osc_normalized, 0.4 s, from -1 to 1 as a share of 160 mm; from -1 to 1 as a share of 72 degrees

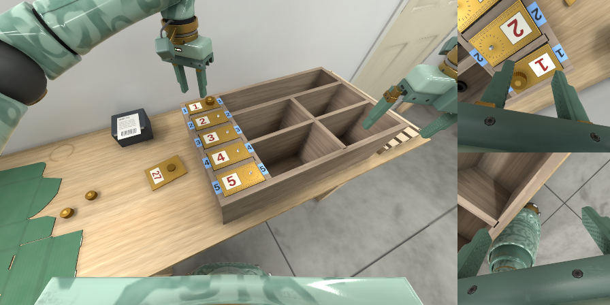R 427 -373 237, 0 1 -100, -21 -98 -1, 110. L 560 93 242, 0 -1 -100, 40 92 -1, 46. Base. Head 0 54. Camera 172 0 499, 58 0 -81, 0 -100 0

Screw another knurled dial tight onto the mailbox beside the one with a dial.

[0.000, 0.000, 0.000, 0.000, 0.000, 0.000, -1.00, -0.077, 0.074, -0.160, 0.001, -0.002, 0.288, 0.16, 0.000, 0.000, 0.000, 0.000, 0.000]
